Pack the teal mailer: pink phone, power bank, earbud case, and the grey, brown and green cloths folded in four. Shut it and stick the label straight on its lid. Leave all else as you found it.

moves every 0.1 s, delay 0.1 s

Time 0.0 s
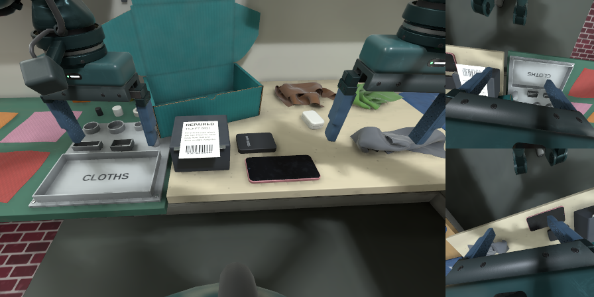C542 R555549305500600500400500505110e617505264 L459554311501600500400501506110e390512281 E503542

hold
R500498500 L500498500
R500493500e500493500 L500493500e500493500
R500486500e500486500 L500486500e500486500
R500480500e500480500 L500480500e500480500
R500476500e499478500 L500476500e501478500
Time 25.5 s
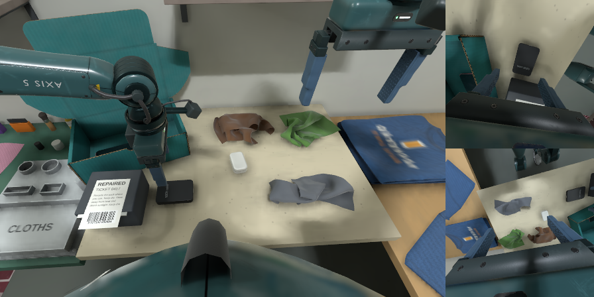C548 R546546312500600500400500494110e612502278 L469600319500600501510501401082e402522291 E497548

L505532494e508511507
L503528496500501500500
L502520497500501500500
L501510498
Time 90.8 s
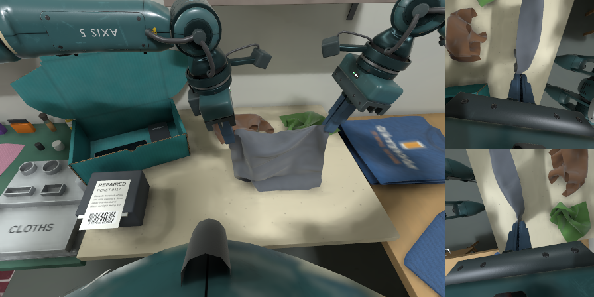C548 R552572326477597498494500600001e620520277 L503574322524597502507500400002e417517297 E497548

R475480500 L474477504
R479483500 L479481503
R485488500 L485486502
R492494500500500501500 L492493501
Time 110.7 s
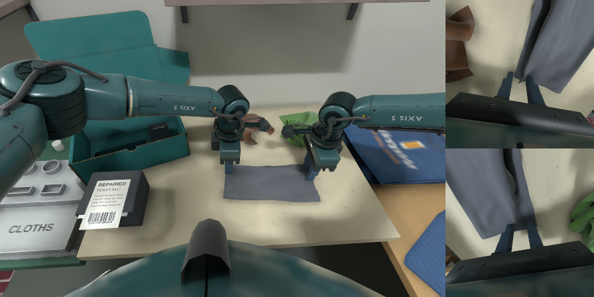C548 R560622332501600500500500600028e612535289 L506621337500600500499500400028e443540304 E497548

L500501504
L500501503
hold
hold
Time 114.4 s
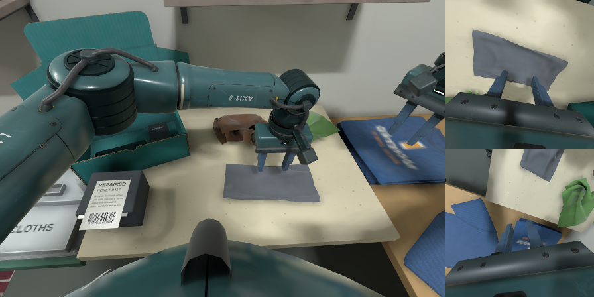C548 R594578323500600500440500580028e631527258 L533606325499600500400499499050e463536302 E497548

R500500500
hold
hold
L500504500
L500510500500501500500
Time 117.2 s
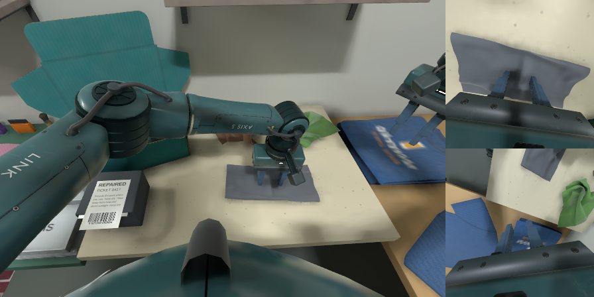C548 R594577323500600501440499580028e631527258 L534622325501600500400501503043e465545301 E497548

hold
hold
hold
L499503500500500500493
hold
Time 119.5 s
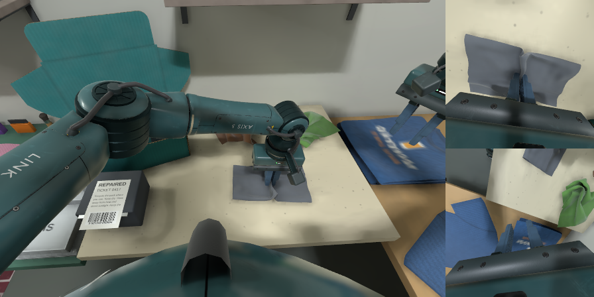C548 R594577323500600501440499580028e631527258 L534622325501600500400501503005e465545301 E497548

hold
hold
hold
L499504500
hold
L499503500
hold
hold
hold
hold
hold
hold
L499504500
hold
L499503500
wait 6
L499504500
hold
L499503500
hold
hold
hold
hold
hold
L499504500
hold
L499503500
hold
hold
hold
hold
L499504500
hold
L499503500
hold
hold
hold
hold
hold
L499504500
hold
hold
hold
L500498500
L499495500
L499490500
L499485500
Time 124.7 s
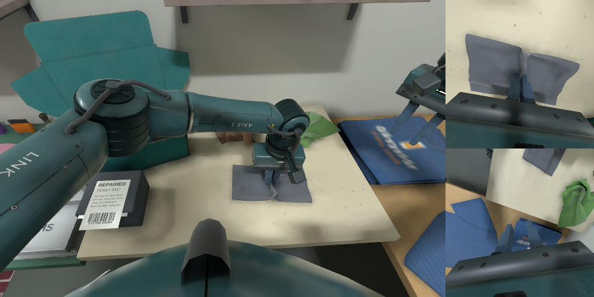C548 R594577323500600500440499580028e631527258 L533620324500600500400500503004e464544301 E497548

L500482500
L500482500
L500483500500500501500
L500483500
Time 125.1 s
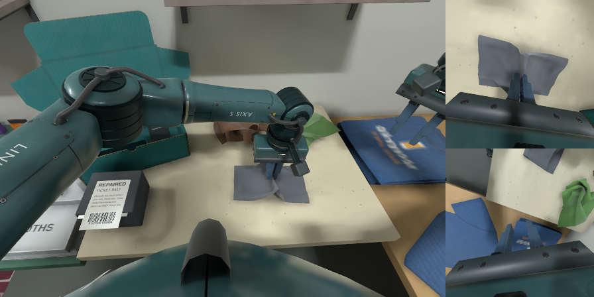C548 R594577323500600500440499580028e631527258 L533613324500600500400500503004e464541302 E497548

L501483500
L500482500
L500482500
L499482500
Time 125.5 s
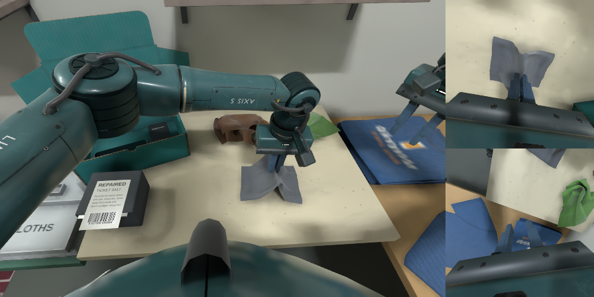C548 R594577323500600500440499580028e631527258 L533605325500600500400500503004e463536302 E497548

L499482500
L498482500500499500500
L496481500
L495481500500499500500
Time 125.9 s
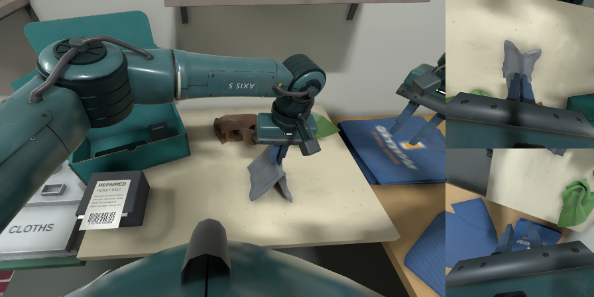C548 R594577323500600500440499580028e631527258 L532597324499600500400499502004e461532302 E497548

L494480500500498500500
L493481500
L494483501500499500500
L496488500500499500500
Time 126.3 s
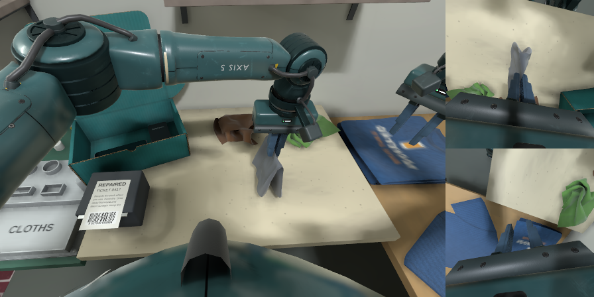C548 R594577323500600500440499580028e631527258 L530589325500600500400500500004e458527303 E497548

L497494500
hold
hold
hold
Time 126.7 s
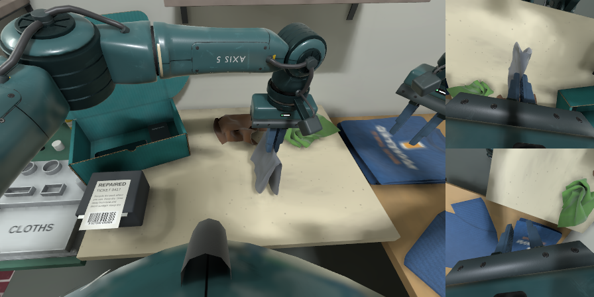C548 R594577323500600500440499580028e631527258 L529588325500600500400500499004e457526303 E497548

hold
hold
hold
hold
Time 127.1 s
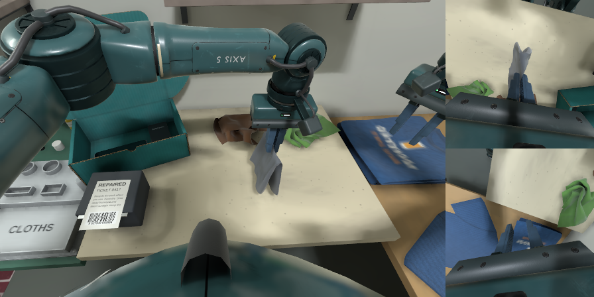C548 R594577323500600500440499580028e631527258 L529588325500600500400500499004e457526303 E497548

hold
hold
hold
hold
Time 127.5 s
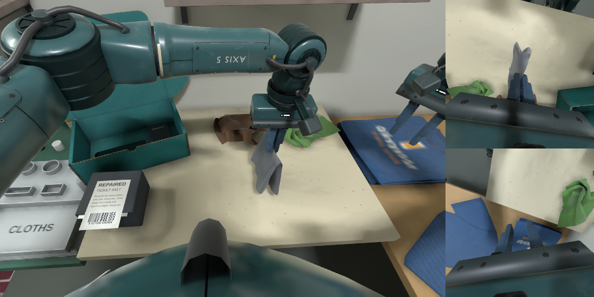C548 R594577323500600500440499580028e631527258 L529588325500600500400500499004e457526303 E497548

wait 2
L495493501500499500497
L489485502500498500500
L482476503500497500500
L477471503500497500500
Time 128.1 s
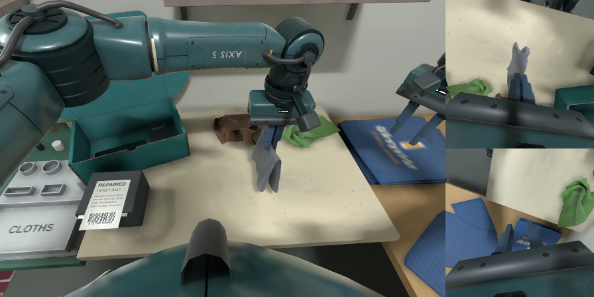C548 R594577323500600500440499580028e631527258 L526584325500600500400500498003e453523303 E497548

L473470505500496500500
L471472505500496500500
L469477506500496500500
L468482507500496500500
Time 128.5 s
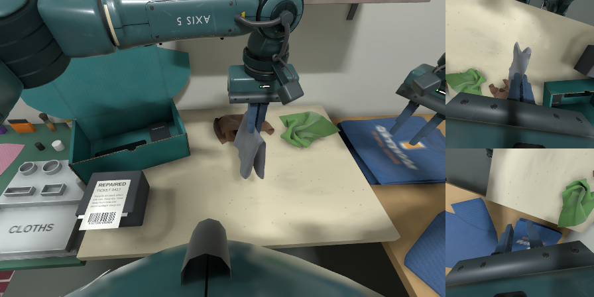C548 R594577323500600500440499580028e631527258 L515572327500600501400500492003e442517302 E497548

L465489509499496500500
L463493510500496500500
L461497510500496500500
L460499511500496501500
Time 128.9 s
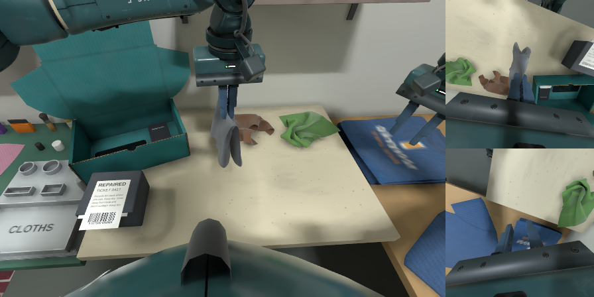C548 R594577323500600500440499580028e631527258 L500568331501600501401501486003e429516300 E497548

L459500511499496501500
L459500511500496500500e470499491
L459500511500496500500
L460500511500497500500
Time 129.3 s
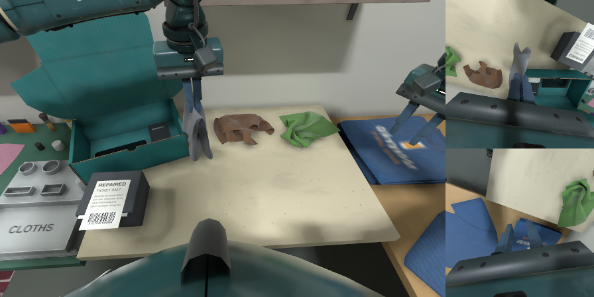C548 R594578323499600500440499580028e631527258 L483568336500600500402500481003e416517297 E497548

L460501510500497500500
L460500511500496500500
L459500511500496501500
L459500511500496501500
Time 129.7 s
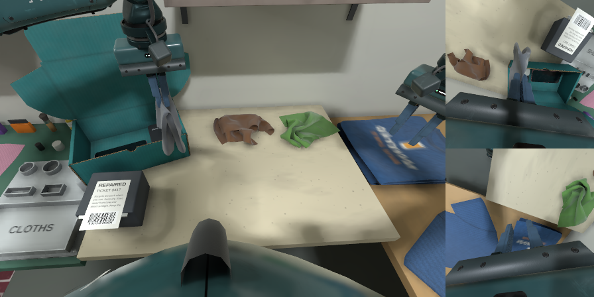C548 R594578323500600500440499580028e631527258 L466568340501600500403501476003e406518292 E497548

L460500511500496500500
L460500511500496500500
L460500511500496500500
L459500511500496500500
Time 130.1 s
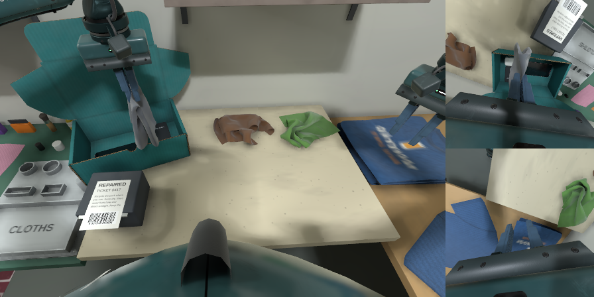C548 R594578323500600500440499580028e631527258 L449568345500600500404500471003e398520288 E497548

L459499511500496500500e487498489
L460500510500497501500e489498490
L462501508500497501500
L464504506500497500500
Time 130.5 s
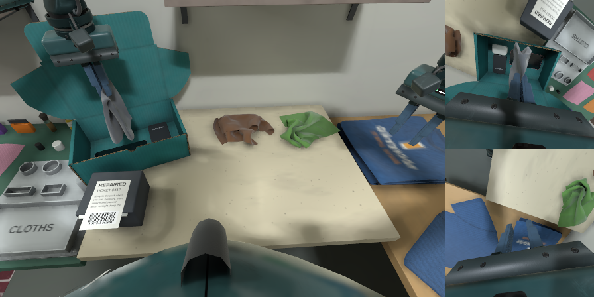C548 R594578323500600500440499580028e631527258 L434567349500600500406500466003e395520285 E497548

L466507503
L470509499500499500500
L474511496
L478514495
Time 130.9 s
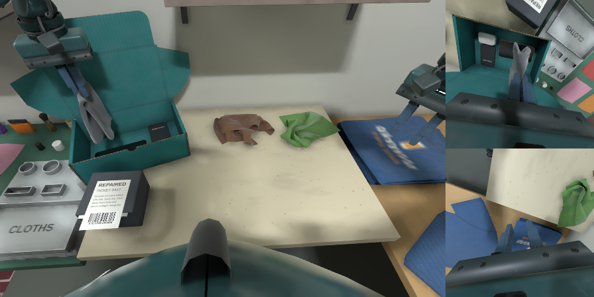C548 R594577323500600500440499580028e631527258 L419571350500600500407500463003e389523280 E497548

L483517495
L487519496
L492520497
L497522499
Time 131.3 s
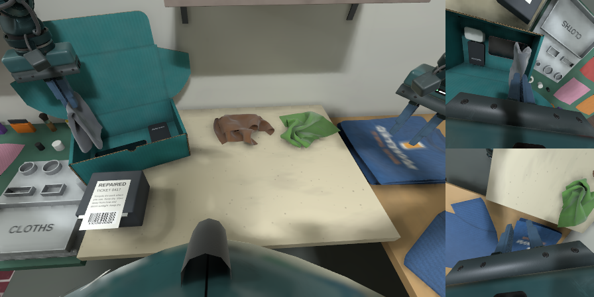C548 R594577323500600500440499580028e631527258 L412578348500600500407500463003e385526277 E497548

L499522500
L500522500
L500518500
L500513500
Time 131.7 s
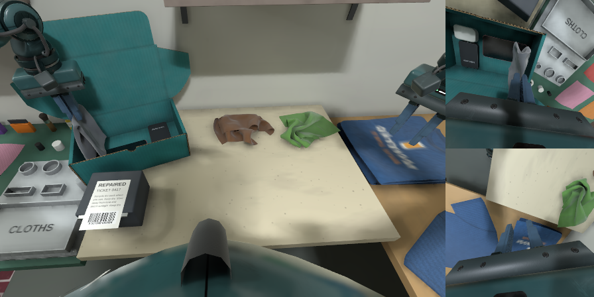C548 R594577323500600500440499580028e631527258 L412587348500600500407500463003e385530277 E497548

L500507500
hold
hold
hold
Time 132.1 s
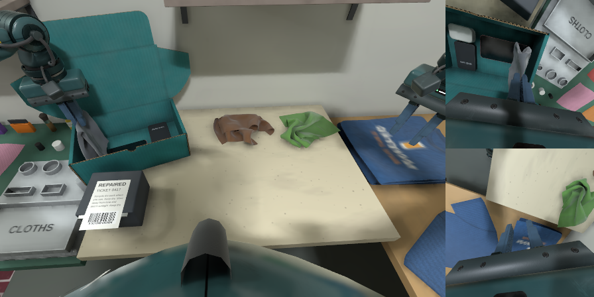C548 R594577323500600500440499580028e631527258 L412590348500600500407500463003e385530277 E497548

hold
hold
L502501501500499501500
L504504502499499502500
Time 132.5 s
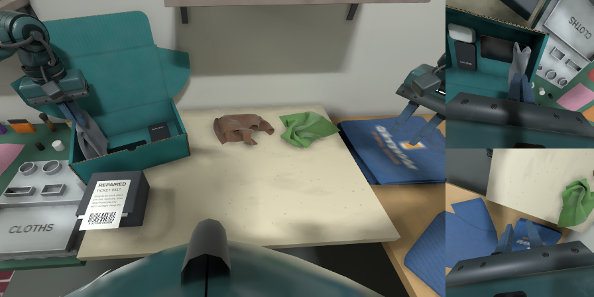C548 R594577323500600500440499580028e631527258 L412590348500600500407500463003e385530277 E497548

L507506503498500504500
L509508504498500505500
L510508504498500505500
L510509504498500505500
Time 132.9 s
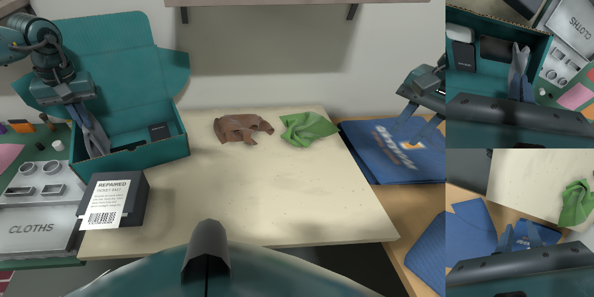C548 R594577323500600500440499580028e631527258 L415592349494600498407494463003e389531282 E497548

L509509504498500505500
L509509504498500505500
L509509503498500506500
L509509503498500506500
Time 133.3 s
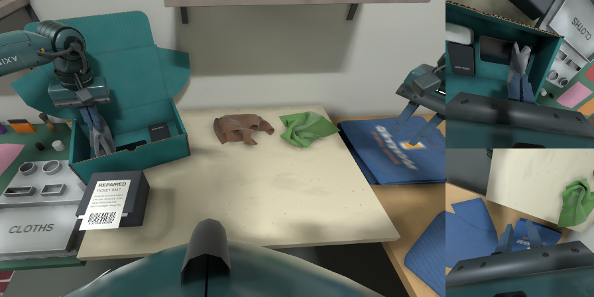C548 R594577323500600500440499580028e631527258 L419596351487599495408486463003e394532287 E497548

L508510504498500505500
L508510504498500505500
L508510503498500506500
L508510503498500506500
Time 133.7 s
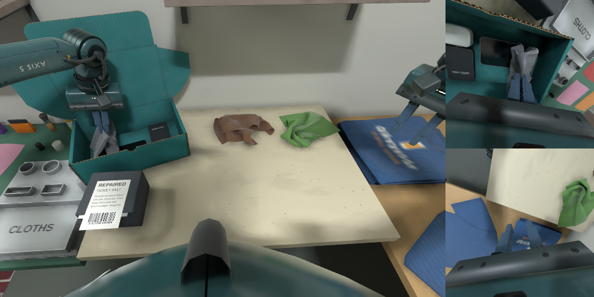C548 R594577323500600500440499580028e631527258 L422600352479597492409478464003e401533291 E497548

L508510503498500506500
L508510503498500506500
L508510504498500506500
L508510504498500506500
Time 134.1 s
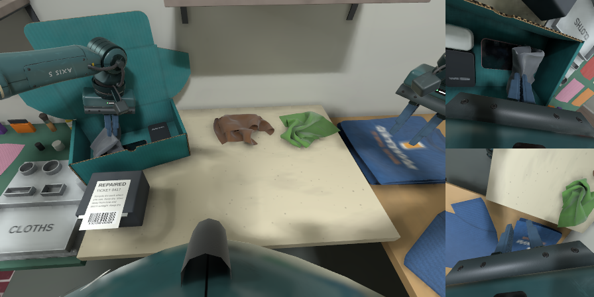C548 R594577323500600500440499580028e631527258 L425604353471595489412469465003e408535295 E497548

L508510503498500506500
L508510503498500506500
L508510504498500505500
L508510504498500505500
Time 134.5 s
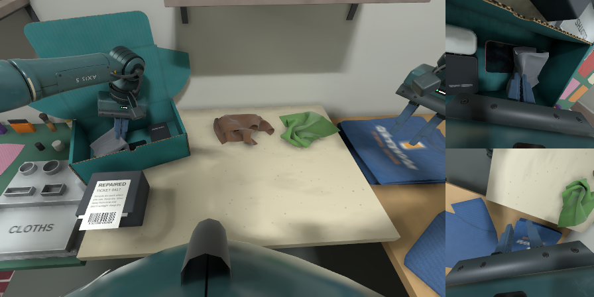C548 R594577323500600500440499580028e631527258 L429609355463592486415460466003e416538299 E497548

L508510503498500506500
L508510503498500506500
L508510504498500506500
L508510503498500506500
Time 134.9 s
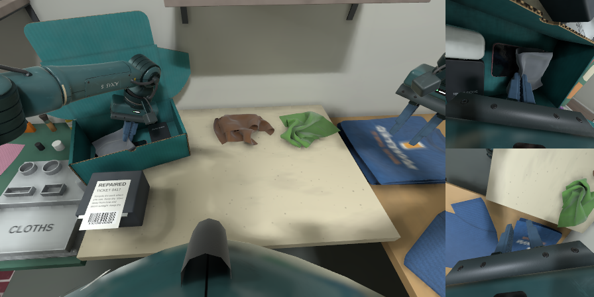C548 R594577323500600500440499580028e631527258 L432613356456588483418453467003e425542302 E497548

L507507502498500505500
L505505501499500503500
hold
L500501501
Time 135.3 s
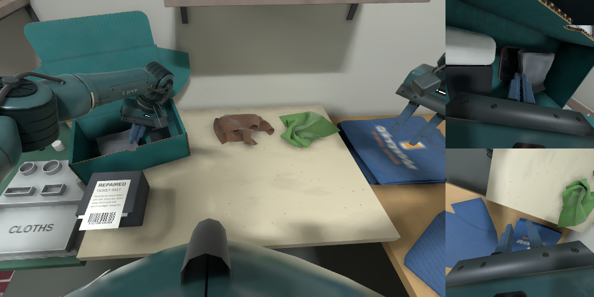C548 R594577323500600500440499580028e631527258 L434616357451585481421447468003e432545303 E497548

hold
hold
L501500500
hold
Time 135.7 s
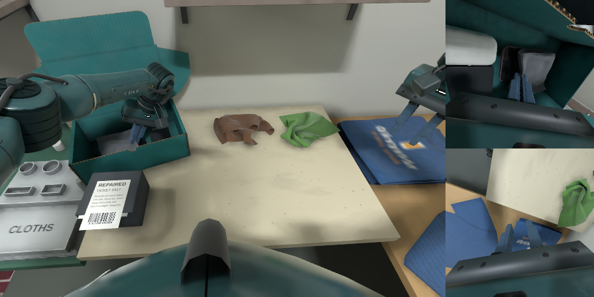C548 R594577323500600500440499580028e631527258 L434616357451585481421447468003e432545303 E497548

L500500500499500500516
hold
hold
hold
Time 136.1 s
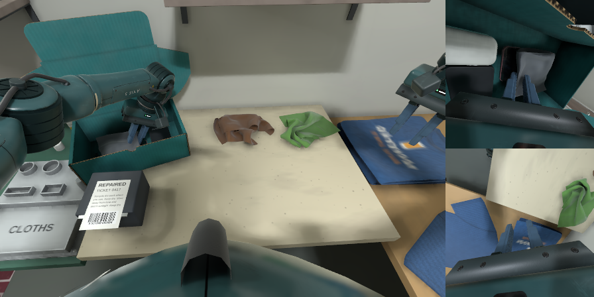C548 R594577323500600500440499580028e631527258 L434616357451585480421447468019e432545303 E497548

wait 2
L502497501
L504494502501500500500
L506490502501500499500
L507487503501500498500
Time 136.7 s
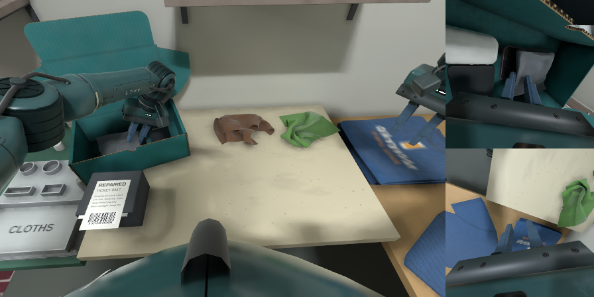C548 R594577323500600500440499580028e631527258 L436614358451585481421447468019e433544303 E497548

L507484503501500497500
L507484502502500496500
L504483501503500494500
L503482500503500491500
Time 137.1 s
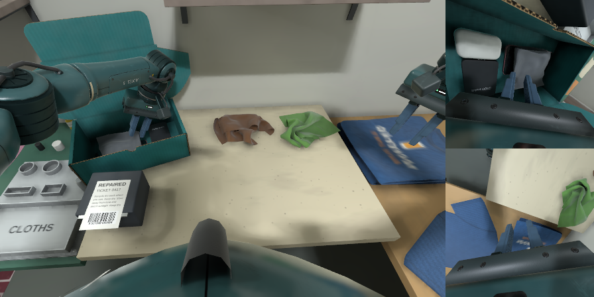C548 R594578323500600500440499580028e631527258 L438608359455588483419452467019e429540303 E497548

L501480499504500488500
L499479499505500486500
L498478498506500485500e464481487
L498477498506500484500e465486486
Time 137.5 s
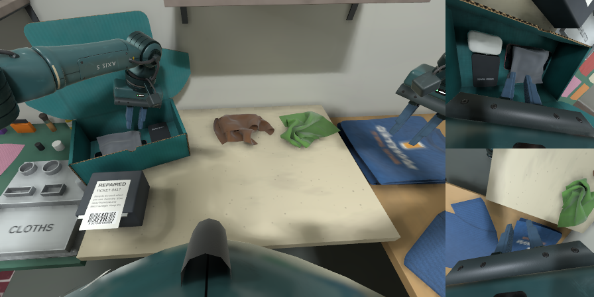C548 R594577323500600500440499580028e631528258 L439599358471595489412469465019e416533299 E497548

L499477497506500484500e467489485
L499477498506500484500
L499481498505500487500
L499486499504500491500
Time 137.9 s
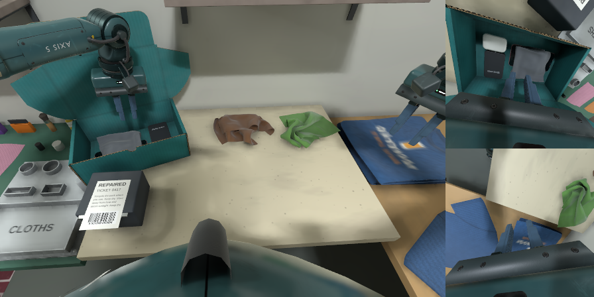C548 R594577323500600500440499580028e631527258 L438590357493600498407493463019e403529293 E497548

L499493499502500495500
hold
L500500500
hold
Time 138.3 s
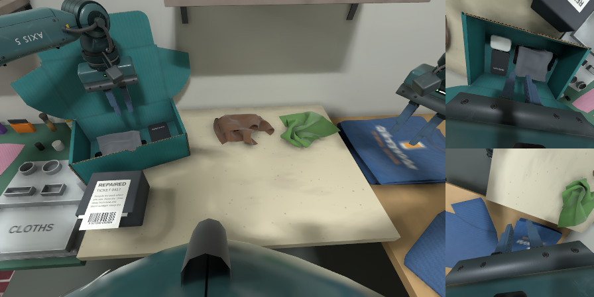C548 R594577323500600500440499580028e631527258 L438587357500600501407500463019e401529291 E497548

hold
hold
R498502498500501500472 L504500496500497500511
R494504497500503500500 L509500492500493500500
R491507495499505500500 L514500487500488500500
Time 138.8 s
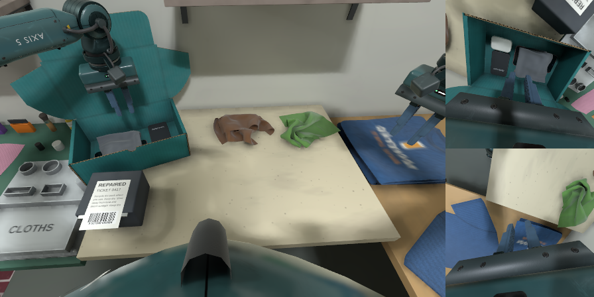C548 R593578323500600501441499581014e631528258 L440587356500600500409500459029e401529291 E497548

R488508493499506500500 L517500483500485500500
R486509492500507500500 L519500481500483500500
R486509492500507500500 L520500481500483500500
R487510493500507500500 L520500481500483500500
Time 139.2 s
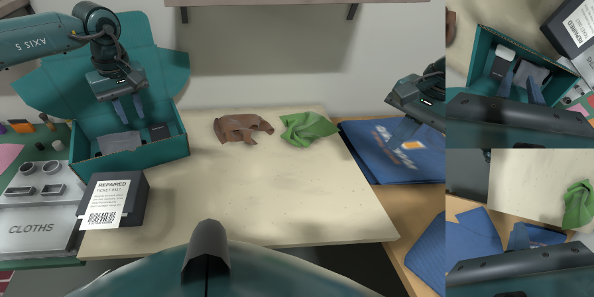C548 R588581320500600500448500585000e631528258 L446587349499600500419500441030e400528290 E497548

R487510493500507500500 L519500481500483499500
R486509493500507500500 L519501482500482499500
R487508493500506500500 L519501483499482500500
R488508493500505500500 L520502483499483500500
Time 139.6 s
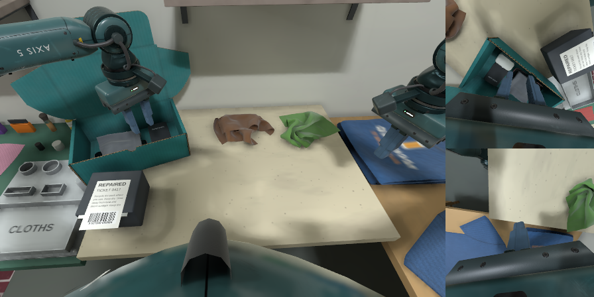C548 R582585317500600500458500591000e631529260 L455587341500600500439500421030e400528290 E497548

R488509493500505500500 L520503484500483500500
R488508494500504500500 L519505485500483500500
R488507494500503500500 L519506487500483500500
R489507495500502500500 L519506488500483500500
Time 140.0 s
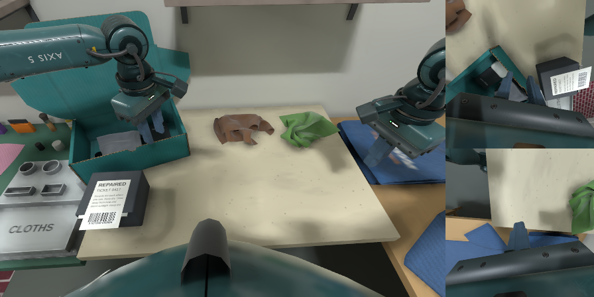C548 R577589314500600500463500593000e630529261 L463589334500600500460500408030e402528292 E497548

R490507494500502500500 L519506488500483500500
R490507494 L519507488500483499500
R490507495500502500500 L519507488500483499500e509498505
R489507495 L519507488500483500500
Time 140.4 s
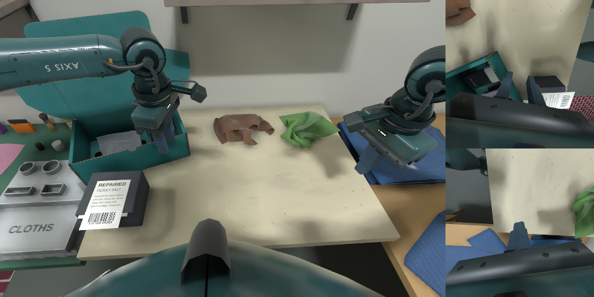C548 R573591312500600500465500594000e630529262 L470591330500600500481500402030e404528293 E497548

R489507495500502500500 L519507488500483500500
R490507494 L519507488500483500500
R490506495500502500500 L519507488500483500500
R490506495e496497507 L520507488500483500500
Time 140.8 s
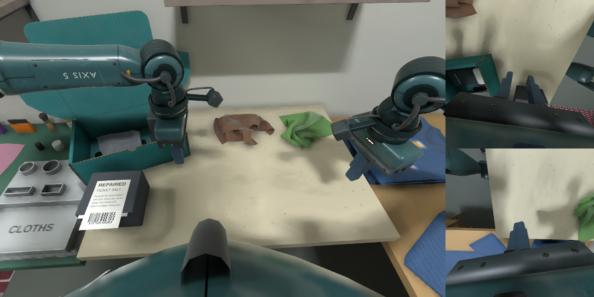C548 R569594309500600500468500595000e628529266 L479595324500600500508500400030e410528296 E497548

R490507495500501500500 L519506488500483500500
R492506495500501500500 L515505490500486500500
R493504496 L510504493500490500500
R496502498500501500500 L505503497500495500500
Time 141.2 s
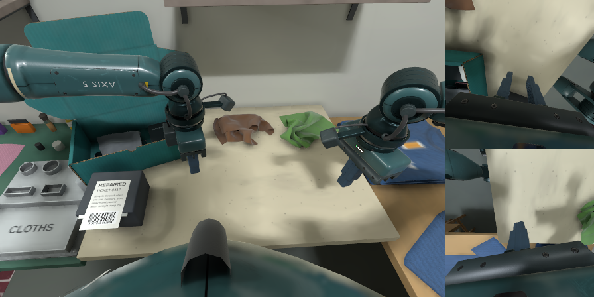C548 R565597307500600500469500595000e627529268 L486597320500600499528499404030e415529298 E497548

L502501499
hold
hold
B504498500
B513491500
